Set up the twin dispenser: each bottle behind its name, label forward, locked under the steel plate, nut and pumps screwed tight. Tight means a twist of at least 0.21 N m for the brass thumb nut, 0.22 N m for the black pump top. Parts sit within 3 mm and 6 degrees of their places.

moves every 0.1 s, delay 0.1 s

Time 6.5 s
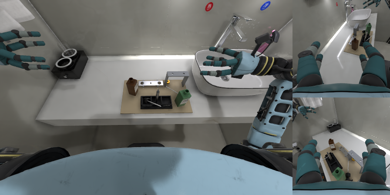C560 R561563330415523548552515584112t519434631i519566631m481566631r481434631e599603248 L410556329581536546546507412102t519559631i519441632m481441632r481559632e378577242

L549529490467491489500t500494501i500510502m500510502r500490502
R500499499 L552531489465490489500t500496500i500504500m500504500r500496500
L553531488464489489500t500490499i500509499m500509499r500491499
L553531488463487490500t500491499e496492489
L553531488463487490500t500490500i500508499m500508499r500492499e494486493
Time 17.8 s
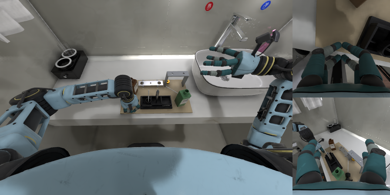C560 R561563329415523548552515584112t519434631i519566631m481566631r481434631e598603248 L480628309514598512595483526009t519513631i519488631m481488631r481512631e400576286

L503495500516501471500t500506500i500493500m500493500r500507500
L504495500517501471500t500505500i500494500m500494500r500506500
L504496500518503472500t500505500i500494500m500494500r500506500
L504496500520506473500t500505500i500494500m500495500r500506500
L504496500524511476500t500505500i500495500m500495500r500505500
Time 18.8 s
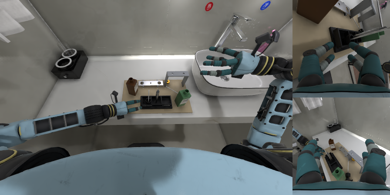C560 R561563330415523548552515584112t519434631i519566631m481566631r481434631e599603248 L486624311576546545562428469037t519527631i519473631m481473631r481527631e379577252

L504497501539511494500t500504500i500496500m500495500r500504500
L506495503543511501500
L509494504546512511500i500497500m500497500r500503500
L511492505546511519500
L511492503539509521500
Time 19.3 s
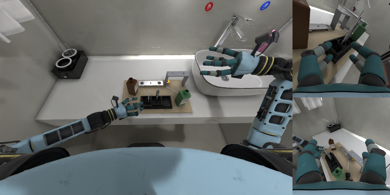C560 R561563330415523548552515584112t519434631i519566631m481566631r481434631e599603248 L490620312584519550553475419045t519531631i519469631m481469631r481531631e383586243

L509493502530507517500
L505496501519504511500
L502498500
hold
hold
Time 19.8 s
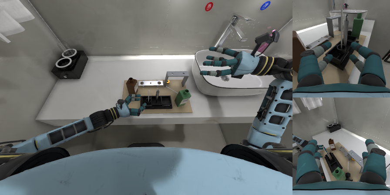C560 R561563330415523548552515584112t519434631i519566631m481566631r481434631e599603248 L492619313584519550551501414045t519531631i519469631m481469631r481531631e385588244

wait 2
L507501504
L515503508
L521504511499501500500
L522504511
L519504511e516515512
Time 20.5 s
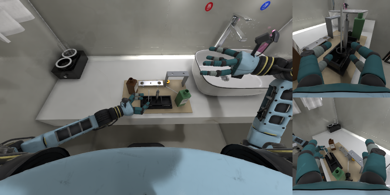C560 R561563330415523548552515584112t519434631i519566631m481566631r481434631e599603248 L499621317585519549550500414045t519531631i519469631m481469631r481531631e389593249

L516503509t500494500i500506500m500506500r500494500e516515507
L510502505t500488500i500512500m500512500r500488500e511510504
Lt500491500i500509500m500509500r500491500e505504502
Lt500496499i500506499m500507499r500493499
Lt500494498i500510497m500512496r500488496
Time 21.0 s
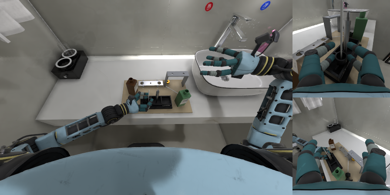C560 R561563330415523548552515584112t519434631i519566631m481566631r481434631e598603248 L503622319585519549550500414026t519521631i519479631m481477632r481523632e393597251

Lt500491497i500515495m500517494r500483494
hold
Li500507497
L500498499i500502499
L500490499t500501500i500499500m500515495r500485495
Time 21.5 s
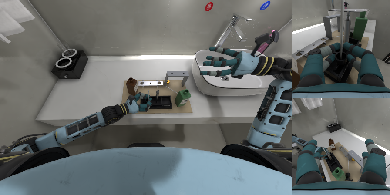C560 R561563330415523548552515584112t519434631i519566631m481566631r481434631e598603248 L503622319585519549550500414004t519512628i519492627m481478631r481522631e393597251

L500481499m500514496r500486496
L499469499t500502501i500498501m500513496r500487496
L499463499501500503500t500501500i500499500r500486495e498499497
L497468499503501512500t500500499i500501500m500515495r500485495
L494479498504503523500
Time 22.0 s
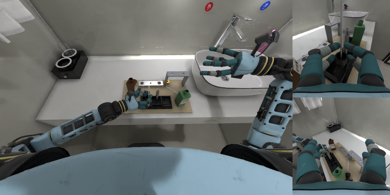C560 R561563330415523548552515584112t519434631i519566631m481566631r481434631e598603248 L502609319583526549550505413006t519513628i519491627m481478631r481522631e392596250

L489490497505505532500t500499500m500516495r500484495
L485495496505508537500i500501499
L481499495505510538500i500501499
L479501494503512539500
L477503494502514538500
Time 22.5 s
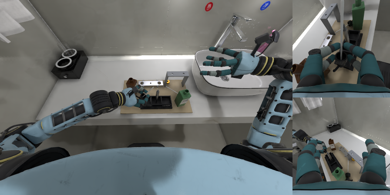C560 R561563330415523548552515584112t519434631i519566631m481566631r481434631e598603248 L496609317567560544530532410004t519512628i519492626m481478631r481522631e390588262

L476504494500515538500
L475507494499517537500r500485495
L475510494497518537500m500515495
L476513494495520536500i500500501
L477516494493520536500
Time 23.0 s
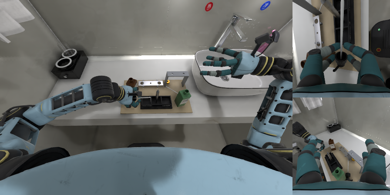C560 R561563330415523548552515584112t519434631i519566631m481566631r481434631e598603248 L483614314529591528481534408005t519512628i519492627m481478631r481522631e395582277

L480521495491521535500t500501500
L483525495490521534500
L487528496488521532500i500499500m500514495r500486495e530491530
L490529497488519528500e529484530
L494528498490514520500t500499500i500501499m500516495r500484495e523487522
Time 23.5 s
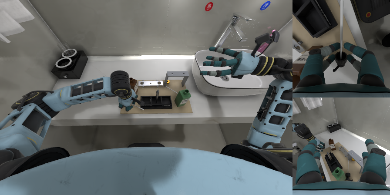C560 R561563330415523548552515584112t519434631i519566631m481566631r481434631e598603248 L476624312492599511446505416006t519513628i519491627m481478631r481522631e406577290

L496524499494509512500
L498515499497504506500
L498507499
hold
Li500500501m500515495r500485495
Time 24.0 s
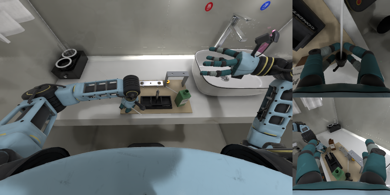C560 R561563329415523548552515584112t519434631i519566631m481566631r481434631e598603248 L475631312481598507439494421004t519512628i519492626m481478631r481522631e410576293

Lt500501500
Li500499500
Lm500514495r500486495
L500500499m500515495
L500503499501500501500t500499500i500501500m500516495r500484495
L500506499502500502500
L500507499502500502500i500501500
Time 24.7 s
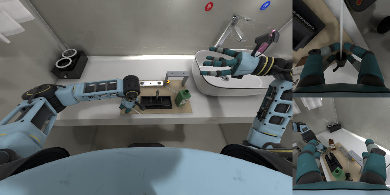C560 R561563329415523548552515584112t519434631i519566631m481566631r481434631e598603248 L475631312480598507439494421005t519513628i519492627m481478631r481522631e411577293

L500507499502500502500
L499505499t500504501i500495501m500510497r500490497
L499503499501500501500t500512502i500486503m500500499r500500499
Lt500516503i500480504m500493500r500507500
Lt500513502i500483503m500492500r500508500
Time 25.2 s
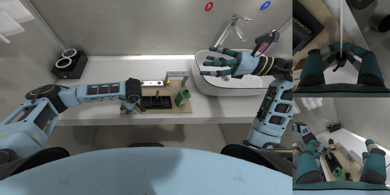C560 R561563329415523548552515584112t519434631i519566631m481566631r481434631e598603248 L475634312478597510440494420023t519523630i519484628m481476631r481524631e412577293

Li500483503r500507501
Li500484502
Li500485502m500499500r500501500
L500500500i500486502
L501494499i500487502e502493505
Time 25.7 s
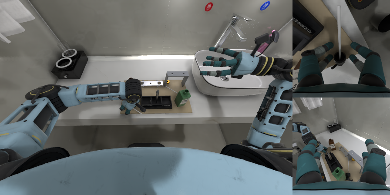C560 R561563330415523548552515584112t519434631i519566631m481566631r481434631e598603248 L475633312478597510440495421041t519530631i519472630m481470631r481530631e412577293

L503485498501499500500t500501500i500488502m500499500r500501500e502484509
L504470498503495498500i500495501e500473512
L505459498506489496500t500504500i500502500m500496500r500504500e497467512
L502454501512477490500i500505499e490471505
L499456506517466485500t500505500i500502499m500495500r500505500e484482497
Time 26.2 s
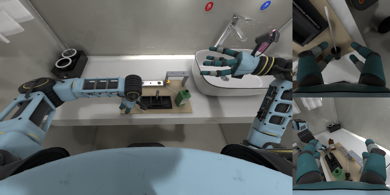C560 R561563329415523548552515584112t519434631i519566631m481566631r481434631e598603248 L477623312481597513446501416054t519532631i519463632m481468631r481532631e411567297

L497461511519459481500r500504500
L495467514519457478500t500505500i500496500m500495500r500506500
L495473517518457476500
L495478519517457473500t500505500i500495500m500494500r500506500
L495484520515458471500t500504500i500496500
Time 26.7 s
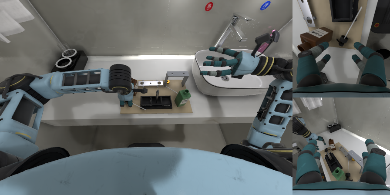C560 R561563329415523548552515584112t519434631i519566631m481566631r481434631e598603248 L476607318497594533510533406061t519539631i519461631m481462631r481539631e401565292

L495488519514459470500
L495492518512461468500
L495495516510462467500
L496497513509465467500
L497498509507469468500
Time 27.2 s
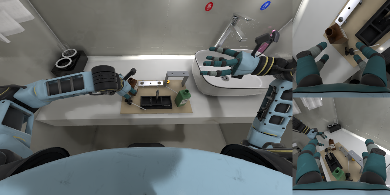C560 R561563330415523548552515584112t519434631i519566631m481566631r481434631e598603248 L474602328515583554580522444067t519542631i519458631m481458631r481542631e393570282

L498499506506476474500
L498500503504483480500
L499500501502490489500
L499500500501496495500
hold
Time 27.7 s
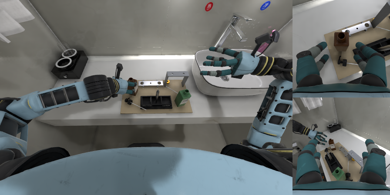C560 R561563330415523548552515584112t519434631i519566631m481566631r481434631e599603248 L474602330522575563594500467067t519542631i519458631m481458631r481542631e389573276

hold
hold
L502506504
L504513509500501500500
L506521516500502500500
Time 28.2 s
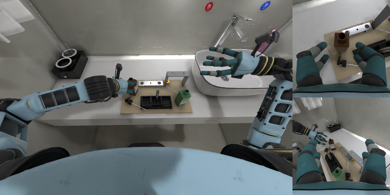C560 R561563330415523548552515584112t519434631i519566631m481566631r481434631e598603248 L475605332522575563594500467067t519542631i519458631m481458631r481542631e390574277

L507525519500503500500
L507524519
L506521515
L505516513501501499500
L504513511t500494500i500506500m500506500r500494500
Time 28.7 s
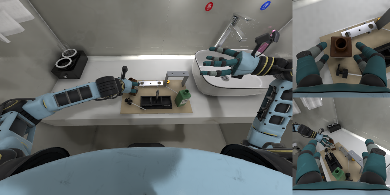C560 R561563330415523548552515584112t519434631i519566631m481566631r481434631e598603248 L478615340524574562593500464067t519542631i519458631m481458631r481542631e393578278

L502508507t500488500i500512500m500513500r500488500
Lt500488500i500512500r500488500
Lt500489500i500511500m500511500r500489500
Lt500494499i500509499m500509499r500491499
Lt500486496i500522494m500522494r500479494
Lt500478492i500535487m500535487r500467487
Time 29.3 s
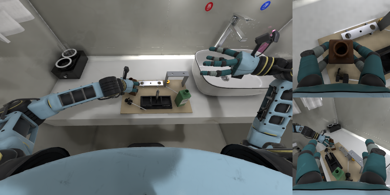C560 R561563330415523548552515584112t519434631i519566631m481566631r481434631e598603248 L478616341524574563593500464046t519530631i519468631m481469631r481531631e394579278

Lt500477493i500536486m500536486r500466487
Lt500478493
L500492499
L500483498500501500500
L502475496500509500500
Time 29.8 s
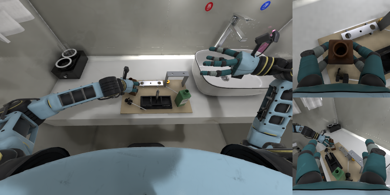C560 R561563330415523548552515584112t519434631i519566631m481566631r481434631e598603248 L478615341524574563593500464043t519529630i519469631m481469631r481529631e394578279

L505472493500518500500
L512475487500529500500
L520480481500536500500
L527485476500541500500
L531489472500542500500
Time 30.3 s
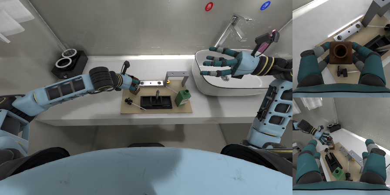C560 R561563330415523548552515584112t519434631i519566631m481566631r481434631e599603248 L484605336544574550575500434043t519529630i519469631m481470631r481529631e390571278

L532492471500543499500
L531494472500542499500
L526496477499541499500
L520499482499537499500
L513505489499527499500
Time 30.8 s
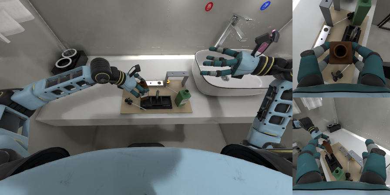C560 R561563330415523548552515584112t519434631i519566631m481566631r481434631e598603248 L497602324565575514521500402043t519529630i519469631m481470631r481529631e394570284

L506510493500517499500
L502509496
hold
hold
hold
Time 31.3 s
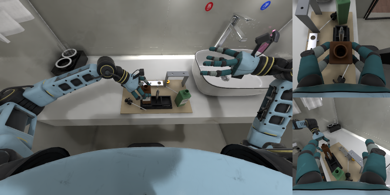C560 R561563329415523548552515584112t519434631i519566631m481566631r481434631e598603248 L500605322567574501501500400043t519529630i519469631m481470631r481529631e396571285

L501501499501500502500
L502503499501501503500
L502506498501501503500
L500510498
L500512499500500501500
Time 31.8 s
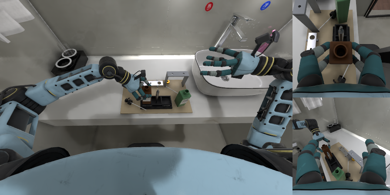C560 R561563329415523548552515584112t519434631i519566631m481566631r481434631e598603248 L500608321565576501500501400043t519529630i519469631m481470631r481529631e397571286

L499512499
L499508499
hold
hold
hold
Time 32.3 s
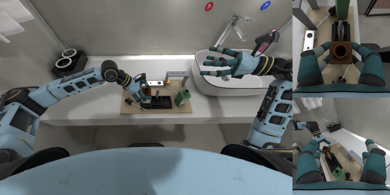C560 R561563329415523548552515584112t519434631i519566631m481566631r481434631e598603248 L500611321565576501500501400043t519529630i519469631m481470631r481529631e397573285

R500494500501501496500t500502500i500499500m500499500r500501500 L500502499
R501488502502503491500t500505502i500492503m500492503r500507503 L500504499t500484496i500528491m500528491r500474492
R503481506504505483500t500504500i500496500m500496500r500504500 Lt500494499i500510498m500510498r500491498
R506478511506507477500t500510499i500491499m500491499r500509499 L499502499t500501500i500499500m500499500r500501500
R509479518507508472500t500509499i500492499m500492499r500508499 L495497499t500503500i500497500m500497500r500503500
R511483523508509469500t500510499i500491499m500491499r500509499 L489490499t500505500i500495500m500495500r500505500
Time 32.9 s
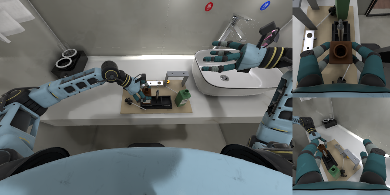C560 R563556334428541556559495580095t519445631i519556632m481556632r481444632e608592254 L500611321565576501500501400048t519531630i519467631m481467631r481532631e397573285

R513489526508509467500t500511500i500490500m500490500r500510500 L481478499t500507500i500494500m500494500r500507500
R513495526508509466500t500505500i500490500m500490500r500510500 L477469498t500506500m500494500r500506500
R512502522508509468500t500505500i500496500m500496500r500504500 L489464497500498500500m500497500
R509507518507508470500t500503500i500496500m500496500r500503500e513468505 L508465497500495499500t500503501i500498500m500497500r500503500
R506509512506506476500i500497500m500497500r500503500 L531471496500493499500
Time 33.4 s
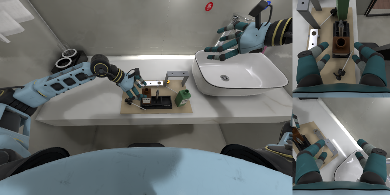C560 R569555344458561568558460571076t519455631i519546632m481546632r481454632e619573258 L494600321565576502502501400061t519538630i519461631m481461631r481538631e393568284

R504509507504505483500t500508500i500487500m500487500r500513500 L547480495500492499500t500503500i500498500m500498500r500503500
R502506502503503491500t500501500i500498500m500498500r500502500 L556488495500492499500i500498500
L560494494500493499500t500502500i500498500m500498500r500502500
L560501494500493499500i500498500r500502500
L559507494500493498500
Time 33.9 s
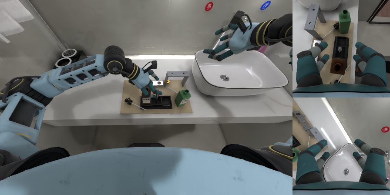C560 R570558347475564573552446566068t519458631i519541632m481541632r481458632e620569258 L516593319565576509513500401067t519542631i519459631m481459631r481541631e410568296

L554513494500492498500
L547517495501492498500
L534519496501493498500
L521518497501495499500
L509512498501497499500
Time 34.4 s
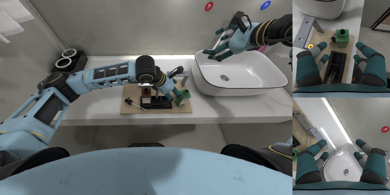C560 R570558347475564573552446566069t519457631i519542632m481542632r481457632e620569258 L537600318565575515524500403068t519542631i519458631m481458631r481542631e427572301

L503506498
hold
hold
hold
hold
hold
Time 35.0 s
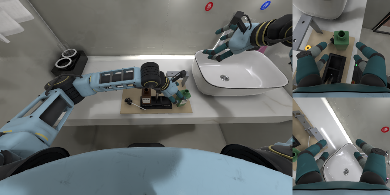C560 R570558347475564573552446566069t519457631i519542632m481542632r481457632e620569258 L539602318565574517525500403068t519542631i519458631m481458631r481542631e428573301

R498499498
R498499498500500499500 L499499499
R498499498
hold
hold
L504506500
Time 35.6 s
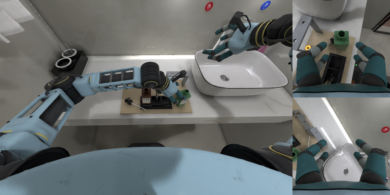C560 R570558347475564573552446566069t519457631i519542632m481542632r481457632e620569259 L539602318565574517525500403068t519542631i519458631m481458631r481542631e428573301

L510512502500499500500
L517520504
L521524504
L520524504
L517520504
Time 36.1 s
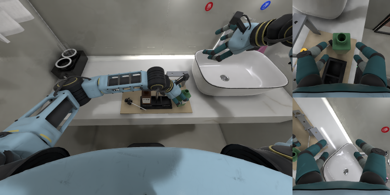C560 R570558347475564573552446566069t519457631i519542632m481542632r481457632e620569259 L546611320564575517526500403068t519542631i519458631m481458631r481542631e435576300

L513516503500499499500
L511513502
L507508501
L503504500500500500500
hold
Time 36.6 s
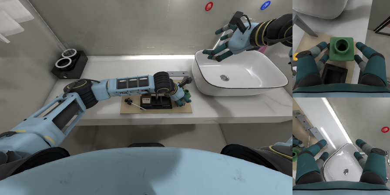C560 R570558347475564573552446566069t519457631i519542632m481542632r481457632e620569259 L550616321565574518527500404068t519542631i519458631m481458631r481542631e439578299

Lt500494500i500506500m500506500r500494500
Lt500488500i500512500m500512500r500488500
Lt500488500i500512500m500512500r500488500
Lt500489500i500511500m500511500r500488500
Lt500494499i500509499m500509499r500491499
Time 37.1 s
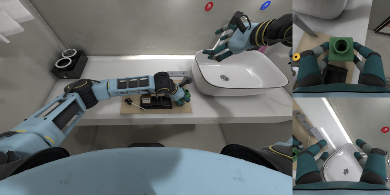C560 R570558347475564573552446566069t519457631i519542632m481542632r481457632e620569259 L551616321565574517527499404046t519530632i519468632m481468631r481531631e439578300

Lt500487496i500522494m500522494r500479495
Lt500478493i500535487m500534487r500467488
Lt500477493i500536486m500536486r500466487
Lt500478493
hold
L499498499
L499492499
L498484499
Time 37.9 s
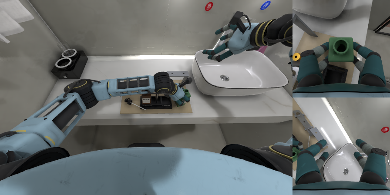C560 R570558347475564573552446566069t519457631i519542632m481542632r481457632e620569259 L550615321564574517527499404043t519529630i519470631m481470631r481530631e439578300

L493474499500504500500
L486468500500509500500
L471470502500514500500
L457476503500518500500
L449485503500516500500
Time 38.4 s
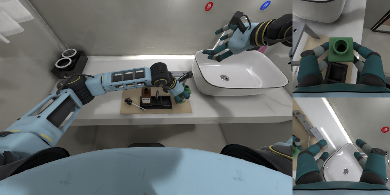C560 R570558347475564573552446566069t519457631i519542632m481542632r481457632e620569259 L542604321566575508513500401043t519529630i519470631m481470631r481530631e431572301

L451492502500513500500
L465502501
L480509500500504500500
L492509500
hold
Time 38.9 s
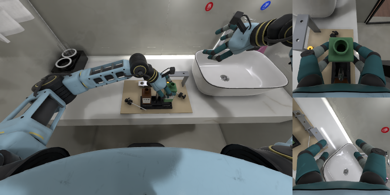C560 R570558347475564573552446566069t519457631i519542632m481542632r481457632e620569259 L529604322567574501501500400043t519529630i519470631m481470631r481530631e419572299

hold
hold
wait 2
L499502498
L500505497
L500511497
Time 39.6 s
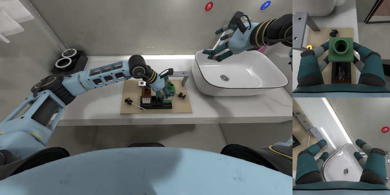C560 R570558347475564573552446566069t519457631i519542632m481542632r481457632e620569259 L528605322567574501501500400043t519529630i519470631m481470631r481530631e419572298

L500514498
L499516499
L499515499
L499510499
hold
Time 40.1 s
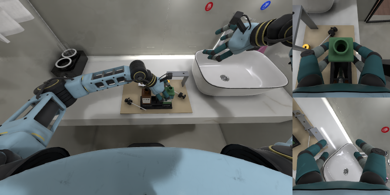C560 R570558347475564573552446566069t519457631i519542632m481542632r481457632e620569259 L529612321567574501501500400043t519529630i519470631m481470631r481530631e419575297

hold
hold
L499502499
L498504499t500484495i500527491m500527491r500474491
Lt500494499i500510498m500510498r500491498
Lt500501500i500499500m500499500r500501500
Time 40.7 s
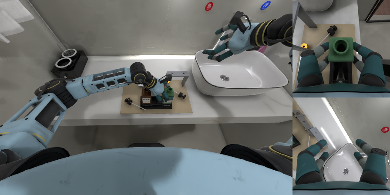C560 R570558347475564573552446566069t519457631i519542632m481542632r481457632e620569259 L528613321567574501501500400044t519530630i519469631m481470631r481530631e419576297

Lt500503500i500497500m500497500r500503500
L499501500t500505500i500495500m500495500r500505500
Lt500507500i500494500m500494500r500507500
Lt500505500i500496500r500505500
Lm500498500
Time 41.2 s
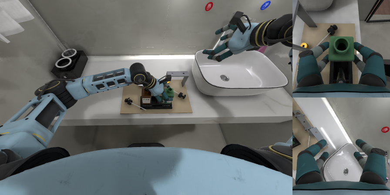C560 R570558347475564573552446566069t519457631i519542632m481542632r481457632e620569259 L528614322567574501501500400058t519537630i519463631m481463631r481537631e419576297

L499498498
L494493499t500500501
L488486499
L479477499
L473469499500500501500r500499500
